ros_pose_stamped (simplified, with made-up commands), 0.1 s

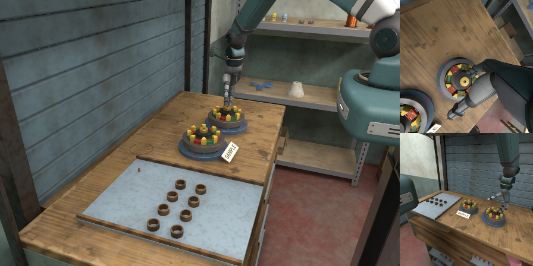R 507 -302 120, -8 60 -80, 10 -79 -60, 96, tips 15 -13 123, 21 106 124, 4 106 125. Base. Camera 270 846 571, 25 -85 -46, -95 -30 3
pose: {position: {x: 0.5070, y: -0.3019, z: 0.1199}, orientation: {x: -0.946, y: -0.061, z: 0.021, w: 0.317}}
gripper: {position: 0.0960}
thumb: {thumb_x: 0.0151, thumb_y: -0.0125, thumb_z: 0.1229}
index: {index_x: 0.0213, index_y: 0.1059, index_z: 0.1241}
middle: {middle_x: 0.0043, middle_y: 0.1062, middle_z: 0.1250}
base: {forward: 0.0000, left: 0.0000, turn_left: 0.000}

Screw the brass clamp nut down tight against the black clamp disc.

pose: {position: {x: 0.5003, y: -0.3034, z: 0.1198}, orientation: {x: -0.902, y: -0.292, z: 0.098, w: 0.302}}
thumb: {thumb_x: 0.0150, thumb_y: -0.0127, thumb_z: 0.1231}
index: {index_x: 0.0213, index_y: 0.1053, index_z: 0.1243}
base: {forward: -0.0001, left: 0.0000, turn_left: 0.000}
